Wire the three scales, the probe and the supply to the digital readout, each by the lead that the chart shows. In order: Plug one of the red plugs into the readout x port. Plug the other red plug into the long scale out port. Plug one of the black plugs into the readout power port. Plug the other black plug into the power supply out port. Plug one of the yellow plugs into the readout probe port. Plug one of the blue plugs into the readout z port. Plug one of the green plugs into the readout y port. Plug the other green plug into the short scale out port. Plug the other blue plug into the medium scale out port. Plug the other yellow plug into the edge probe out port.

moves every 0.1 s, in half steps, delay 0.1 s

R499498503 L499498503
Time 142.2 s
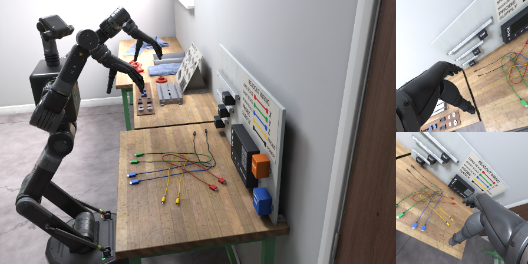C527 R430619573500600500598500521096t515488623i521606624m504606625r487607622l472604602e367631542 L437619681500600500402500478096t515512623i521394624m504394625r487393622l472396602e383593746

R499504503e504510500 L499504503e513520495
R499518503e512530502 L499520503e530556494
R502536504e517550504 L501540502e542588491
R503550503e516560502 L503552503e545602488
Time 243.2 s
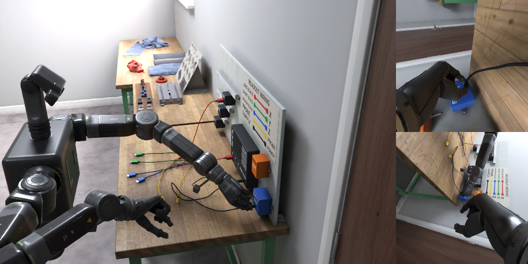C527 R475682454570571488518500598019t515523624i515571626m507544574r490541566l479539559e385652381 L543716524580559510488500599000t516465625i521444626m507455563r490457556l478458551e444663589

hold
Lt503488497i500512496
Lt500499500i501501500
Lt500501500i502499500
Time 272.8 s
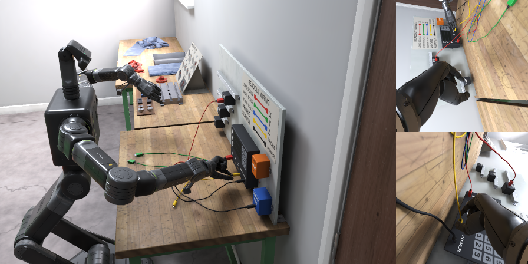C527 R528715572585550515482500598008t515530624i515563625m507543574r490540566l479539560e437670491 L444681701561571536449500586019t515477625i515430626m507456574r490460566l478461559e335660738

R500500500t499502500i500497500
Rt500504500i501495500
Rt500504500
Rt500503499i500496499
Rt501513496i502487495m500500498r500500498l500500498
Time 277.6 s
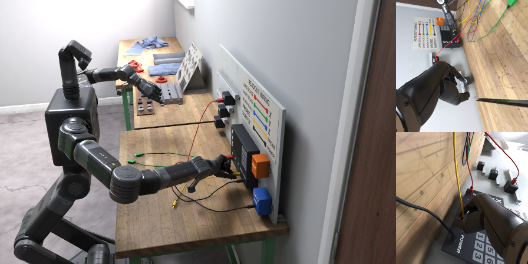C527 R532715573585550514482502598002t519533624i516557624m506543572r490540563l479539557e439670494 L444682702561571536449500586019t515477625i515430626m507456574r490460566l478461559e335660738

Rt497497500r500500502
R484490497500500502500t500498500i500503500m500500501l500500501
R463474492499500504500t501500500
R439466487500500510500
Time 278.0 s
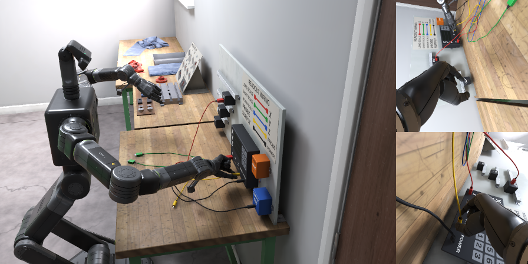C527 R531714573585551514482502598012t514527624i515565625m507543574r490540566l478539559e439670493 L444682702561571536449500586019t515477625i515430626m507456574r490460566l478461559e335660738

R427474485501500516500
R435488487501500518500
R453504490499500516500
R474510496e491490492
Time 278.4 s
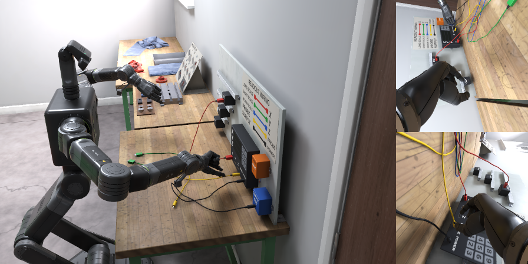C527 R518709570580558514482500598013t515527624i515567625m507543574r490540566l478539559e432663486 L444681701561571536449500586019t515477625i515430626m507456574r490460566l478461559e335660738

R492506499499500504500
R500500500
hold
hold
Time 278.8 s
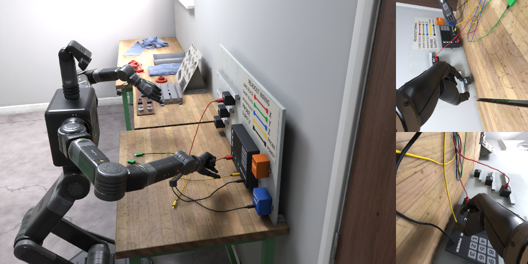C527 R514711569578561514482500598013t515527624i515567625m507543574r490540566l478539559e431662485 L444681702561571536449500586019t515477625i515430626m507456574r490460566l478461559e335660738

hold
hold
R502498502
hold
hold
R502500500
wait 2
R516500501
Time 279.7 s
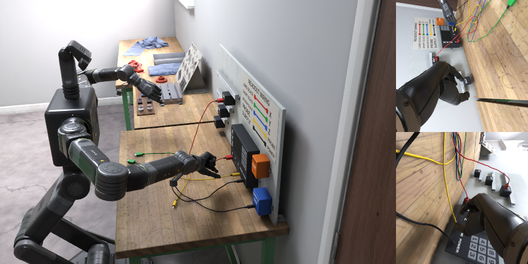C527 R515711570578561514482500598013t515527624i515567625m507543574r490540566l478539559e431662485 L444682701561571536449500586019t515477625i515430626m507456574r490460566l478461559e335660738

R532504504
R554508505
R566512507
R562512507
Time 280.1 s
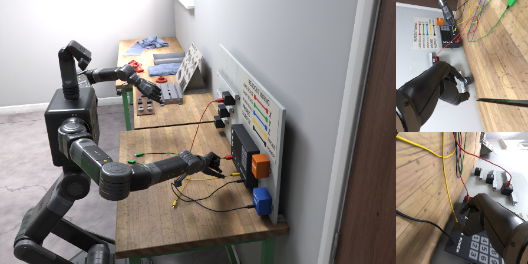C527 R519711570578561514482500598013t515527624i515567625m507543574r490540566l478539559e435663488 L444681701561571536449500586019t515477625i515430626m507456574r490460566l478461559e335660738

R546510506
R528508503500500500500
R516506501
R508502501
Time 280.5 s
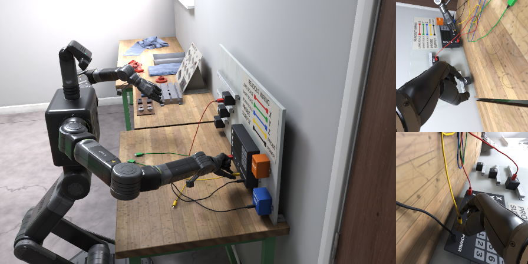C527 R530714572577562514482500598013t515527624i515567625m507543574r490540566l478539559e441668494 L444682702561571536449500586019t515477625i515430626m507456574r490460566l478461559e335660738

hold
R500498500
Rt500502500i500498500
Rt500505500i500496500
hold
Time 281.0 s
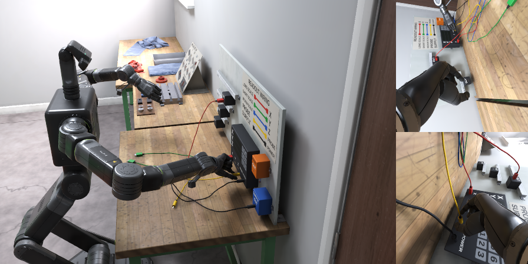C527 R532714572577562514482500598013t515527624i515566625m507543574r490540566l478539559e441668495 L444682702561571536449500586019t515477625i515430626m507456574r490460566l478461559e335660738

Rt500504500i500496500
Rt500503500i500496500
Rt500503500i501496500
Rt500504500i501496500
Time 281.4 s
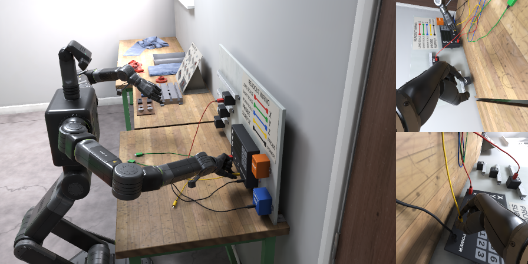C527 R532714572578562514482500598005t515532624i515562625m507543574r490540566l478539559e441668495 L444682702561571536449500586019t515477625i515430626m507456574r490460566l478461559e335660738

Rt500504500i501496500
Rt499500500i500499500
Rt500508497i501492497m500500499r500500499l501500499
Rt501517493i502483493m500500497r500500497l501500497
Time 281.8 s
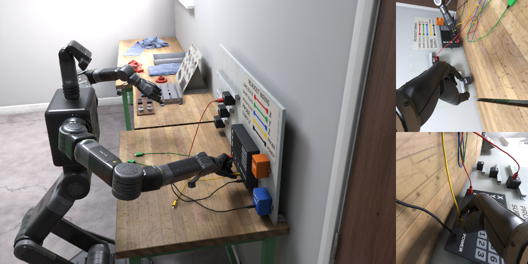C527 R531714572578562514482500598002t515534625i516559626m507543574r490540566l478539559e441668495 L444682702561571536449500586019t515477625i515430626m507456574r490460566l478461559e335660738

Rt503524490i504478490
Rm500500497r500500497
Rm500500497r500500497l500500498
Rt503521492m500500497l500500498
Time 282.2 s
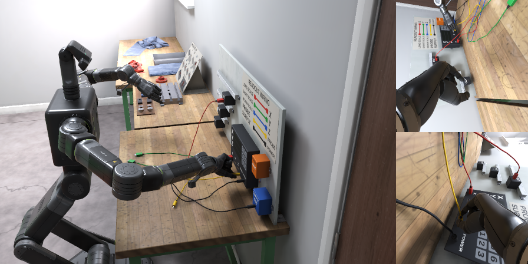C527 R532714572578562514482500598000t515536623i516557625m507544571r490540563l479539557e441668495 L444682702561571536449500586019t515477625i515430626m507456574r490460566l478461559e335660738

Rt502514495i503485494m500500497r500500497l501501498
Rt501508498i501491497m500500497r500500497l501501498
Rm500500497l500501498
Rt502513495i502487495m500500497r500501498l500500498
R502498498t502515495i502486495m500500497l500501498
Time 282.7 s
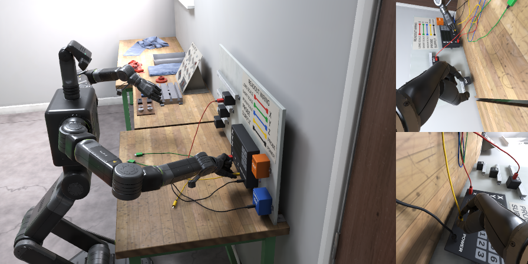C527 R531714572577562514482500598001t515535624i516558625m507544567r491540559l479540553e441668495 L444682702561571536449500586019t515477625i515430626m507456574r490460566l478461559e335660738

R504498499t502516495i502485495r499501499
R506498501i503485494m500501498r499501499l500501499
R508498501t502517494i503483493
R512498502t502520492i504480491r500501499
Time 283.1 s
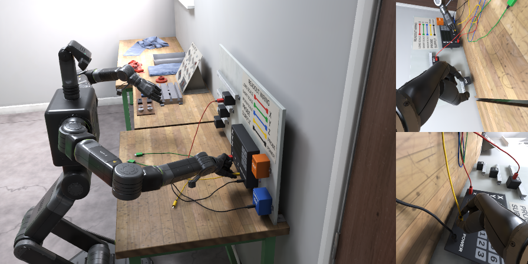C527 R532714572577562514482500598000t515536624i516558625m507544564r490541557l479541551e441668495 L444681701561571536449500586019t515477625i515430626m507456574r490460566l478461559e335660738

R514500500t502524490i504477490r500502499
R516500501t502527488i504474487
Rt502530486i502471484
Rt503532484i506468482
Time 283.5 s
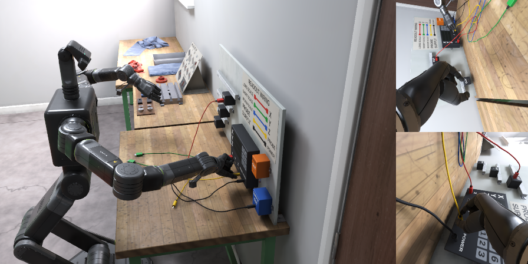C527 R532715572577562514482500598000t517537624i517557625m507545563r490543556l479542551e442669496 L443681701561570536449500586019t515477625i515430626m507456574r490460566l478461559e335660738

hold
hold
R516496501t502533483
R518496501
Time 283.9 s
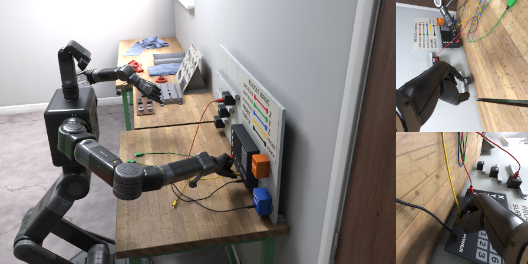C527 R532715573577562514482500598000t517537624i516557625m507545563r490543556l479542551e442669496 L443681701561570536449500586019t515477625i515430626m507456574r490460566l478461559e335660738

R520494501i507467481
R522494502
hold
hold
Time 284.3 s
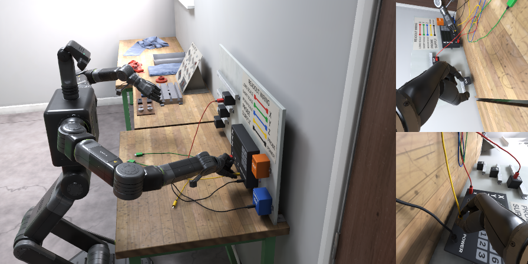C527 R533714573577563514482500598000t518537623i516557625m507545563r490543556l479542551e443669497 L443681701561570536449500586019t515477625i515430626m507456574r490460566l478461559e336660738

R520494499
hold
hold
hold
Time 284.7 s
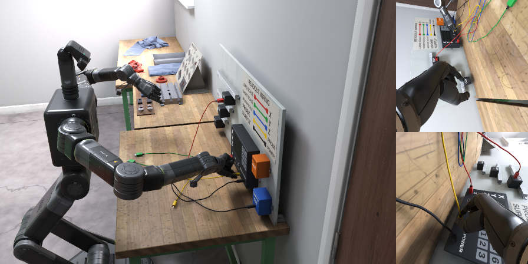C527 R533715573577563514481500598000t519537623i516557625m507545563r490543556l479542551e443669497 L443681701561570536449500586019t515477625i515430626m507456574r490460566l478461559e336660738

hold
R520494499t501533482
R521494498t501534482e505494505
hold
R518488503i506469481
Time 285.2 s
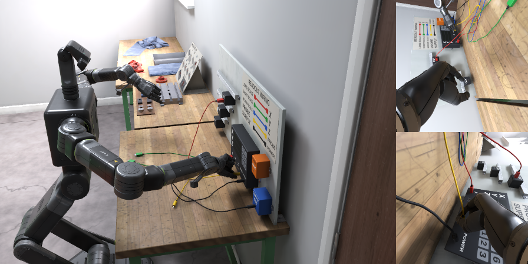C527 R534716572577563514482500598000t521544621i517552623m507545563r490543556l479542551e443669497 L444681702561571536449500586019t515477625i515430626m507456574r490460566l478461559e336660738

Rt499527485i506471482
R505482505t494496502i500503501m499499511r500497510l500498508
R507486505t495510497i501489495m499499509r500498508l500498507
Rt498523489i505476487m500500504r500499503l500499503
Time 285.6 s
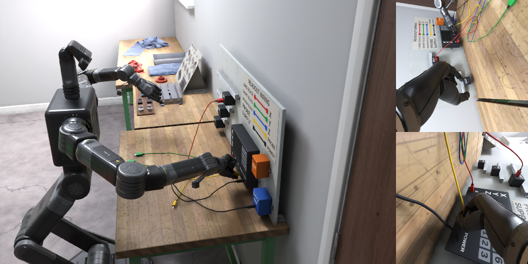C527 R535716573577563514482500598000t522544622i517552623m507544565r490542558l479541553e444669498 L444681701561571536449500586019t515477625i515430626m507456574r490460566l478461559e335660738

R506488501t496507498i501494498m500500503r500500502l501500502
Rt497519491i503482491m500500499r500500499l501500499
Rt499531482i506471482m500500497r500501498l500501498
Rm500500497r500500497l500500498
Rm500500497r500500497l500500498
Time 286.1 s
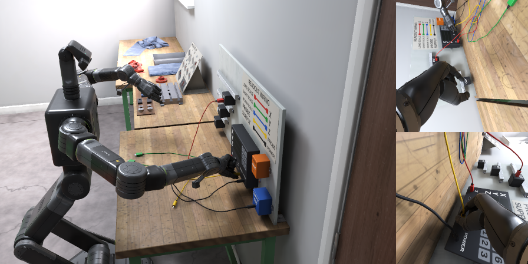C527 R535715573577562514482500598000t522544622i518552624m506544570r490541563l479540557e444669498 L444681701561571536449500586019t515477625i515430626m507456574r490460566l478461559e335660738

Rm500500497r500500497l501501498
Rl501501498
Rm500500497r500501497l500501498
R504486503i506470481m500500497l500500498
Rt493486503i498510502m500500509r500499508l501498506
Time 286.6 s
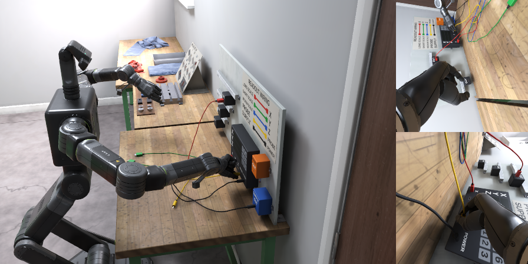C527 R535716573577562514482500598000t522545622i517552624m506544565r490541558l479541553e444669498 L444682701561571536449500586019t515477625i515430626m507456574r490460566l478461559e335660738

R502486502t493485503i498512502l501498507
R496484499503502496500t493486502
R486486498501500492500t496491501i499508501
R478492496502500490500t498496500i499502500l500500501
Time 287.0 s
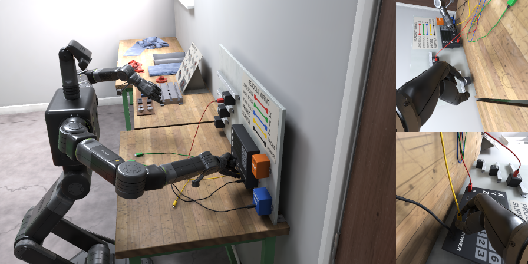C527 R535713573578561514482499598007t516531624i515563625m506544574r490540566l479539559e443669497 L444682702561571536449500586019t515477625i515430626m507456574r490460566l478461559e335660738

R478496496502500488500t500499500
R478500496502500488500
R478500496502500488500
R480498497502500490500
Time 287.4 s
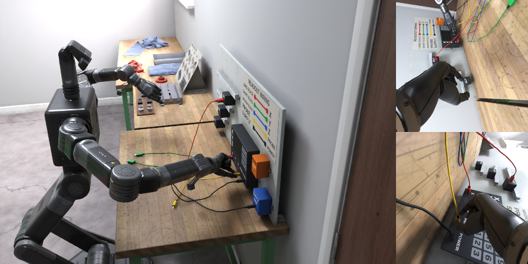C527 R531713572583554515482500598010t515529624i515564625m506544575r490540566l479539560e440669493 L444682702561571536449500586019t515477625i515430626m507456574r490460566l478461559e335660738

R484498497501500492500
hold
R496500499
hold
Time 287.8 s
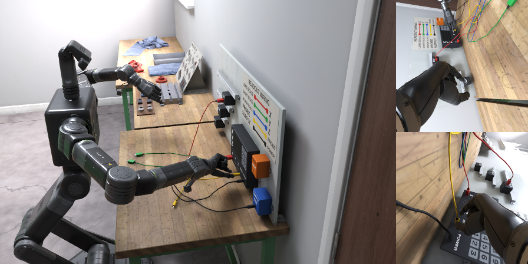C527 R528712572585550515482500598010t515529624i515564625m506544575r490540566l479539560e437669491 L444682701561571536449500586019t515477625i515430626m507456574r490460566l478461559e335660738

Rt500505500i501495500
hold
Rt500505500i501495500
Rt500503499i500497499m500500499l500500499
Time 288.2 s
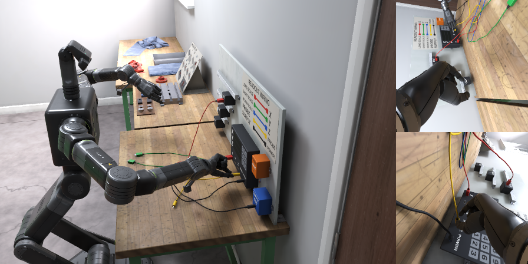C527 R528712572585550515482500598004t515533624i516560626m506544575r490540566l479539560e437669491 L444682702561571536449500586019t515477625i515430626m507456574r490460566l478461559e335660738

Rt501507498i501493498m500500498r500500498l500500498
Rt500501500i500499500m500499500r499500500l500500499
Rt500503499i500496499m500499499r500500499
Rt499500501i499500501m500500501r500500501l500500501
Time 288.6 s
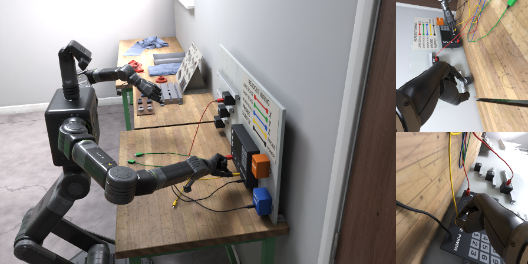C527 R528712572585550515482500598000t516537624i516556625m506543574r490540565l479539559e437669491 L444682702561571536449500586019t515477625i515430626m507456574r490460566l478461559e335660738

Rt499502501i500498501
Ri500498501
Rt500504500i501496500
hold
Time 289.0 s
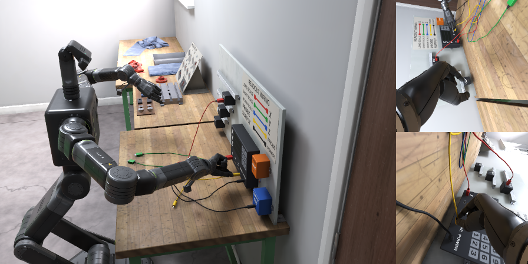C527 R528712572585550515482500598000t515538625i516554626m506544574r490540566l478539559e437669491 L444682702561571536449500586019t515477625i515430626m507456574r490460566l478461559e335660738

Rt501505498i501495498m500500499r500500499
Rt501506498i501494498m500500497r500500497l501500498
Rt500504498i500496498
Ri500496499m500500497r500500497l501500497
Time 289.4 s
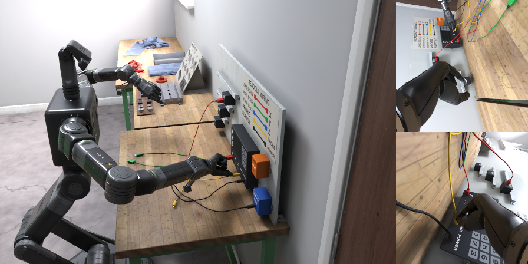C527 R528712572585550516482500598000t515541624i517551625m506544572r490540564l479539558e437669491 L444682702561571536449500586019t515477625i515430626m507456574r490460566l478461559e335660738

Rt501504499m500500497r500500497
Rl500500498
Rt501501500i500499499m500500499r500500499l500501500
Rt501496500i500504500m500500503r500500502l500500502
Rt501493500i499508500m500500505l500500502
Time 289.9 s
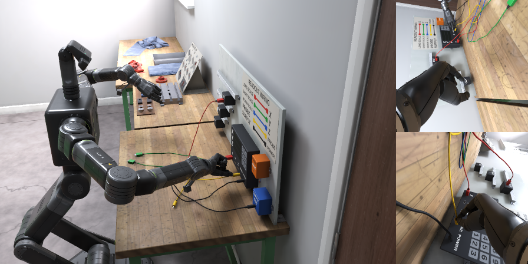C527 R528712572585550516482500598000t514540624i517552626m506544569r490540561l479539556e437669491 L444682702561571536449500586019t515477625i515430626m507456574r490460566l478461559e335660738

Ri499508500r500500502l500500502
Ri499506500r500500502l500500502
Rr500500502
hold
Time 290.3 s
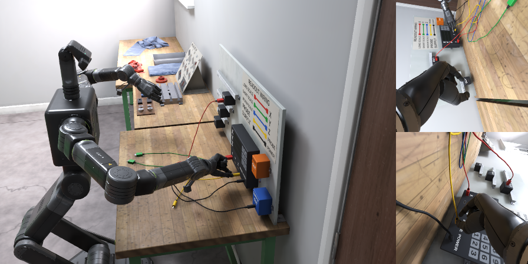C527 R528712572585550515482500598003t515534624i516559625m506544574r490540564l479539558e437669491 L444682702561571536449500586019t515477625i515430626m507456574r490460566l478461559e335660738

Rr500500501
R500502500
R500506498
R502508498
R502506498
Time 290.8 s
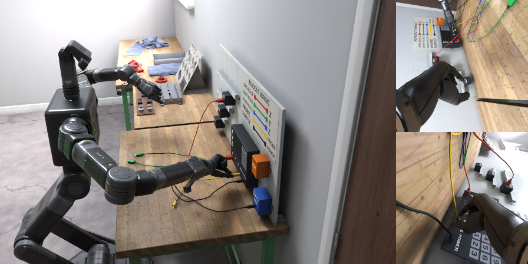C527 R528713572585550515482500598004t515534624i516560625m506544574r490540566l479539559e437669491 L444682702561571536449500586019t515477625i515430626m507456574r490460566l478461559e335660738

R500504498500500498500
hold
hold
Rt500502500i500498500
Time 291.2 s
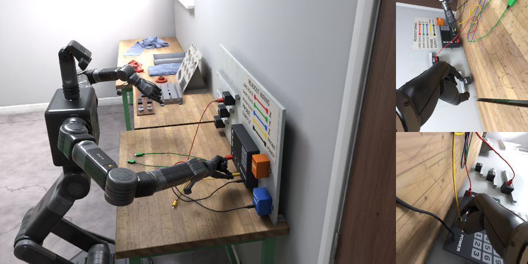C527 R528714572586549516482500598004t515534624i516560625m506544574r490540566l479539559e436671491 L444682702561571536449500586019t515477625i515430626m507456574r490460566l478461559e335660738

Rt500504500i501496500
hold
R500498500t500503500i501496500
Rt500503500i500496500
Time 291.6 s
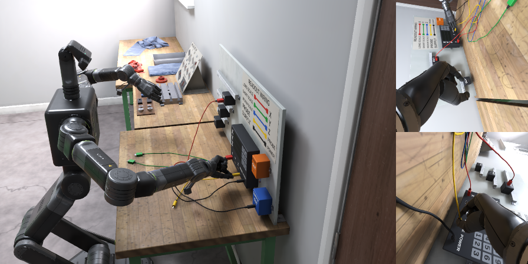C527 R528714572586549516482500598000t515537624i516557625m506544574r490540566l479539559e436671491 L444682702561571536449500586019t515477625i515430626m507456574r490460566l478461559e335660738

Rt500499500i500496500
Rt500502499i500497499
Rt500507497i501494497m500500498r500501498l500500499
Rt501513496i502491496m500500497r500500497l501500497
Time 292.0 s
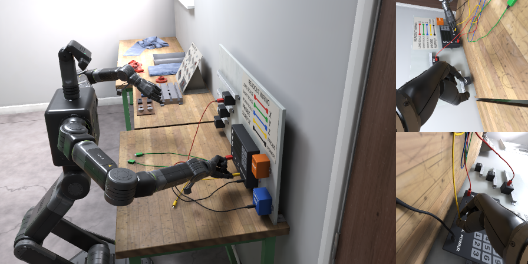C527 R528714572586549516482500598000t515536624i516555626m506544574r490540566l479539559e436670491 L444682702561571536449500586019t515477625i515430626m507456574r490460566l478461559e335660738

Ri502489496m500500497
Rm500500497r500500497l501501497
Rm500500497r500500497l501500498
Rm500500497l500500498
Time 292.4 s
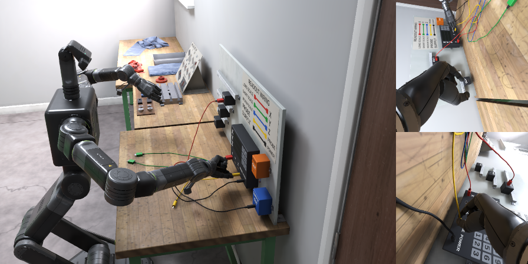C527 R528714572586549516482500598000t515538624i517555625m506544570r490540562l479540556e436670491 L444682702561571536449500586019t515477625i515430626m507456574r490460566l478461559e335660738

Rm500500497r500500497l500500498
hold
Rm500500497r500501497l500501498
R502498500t501513496i502487495m500500497l500501498
R506498501r499501498
R508498501m500501498r499501499l500501499
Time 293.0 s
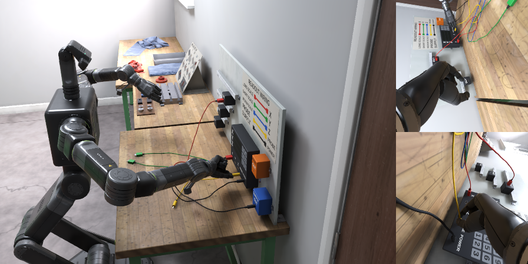C527 R528714572586549516482500598000t515538624i516554625m507544565r491541557l479540552e437671491 L444682701561571536449500586019t515477625i515430626m507456574r490460566l478461559e335660738

R512498502t501514495m500501498l500501499
R514498502r500502499
R516498503498500500500i502486495
R518498503
